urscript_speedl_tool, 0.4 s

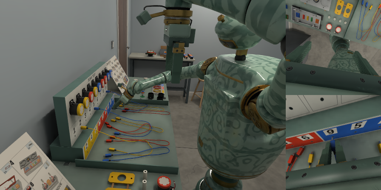R -172 557 1142, -70 71 5, 7 0 100, 12. L 83 130 491, 0 100 0, 0 0 100, 110. Base. Camera 620, 1 38 93, 100 -4 0

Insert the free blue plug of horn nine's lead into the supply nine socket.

speedl(in_tool([-0.010, -0.002, 0.016, 0.01, 0.03, 0.01]), a=5) # right
rq_move(255) # right
speedl(in_tool([0.000, 0.000, 0.000, 0.00, 0.00, 0.00]), a=5) # left
rq_move(0) # left
set_base([0.000, 0.000, 0.000])
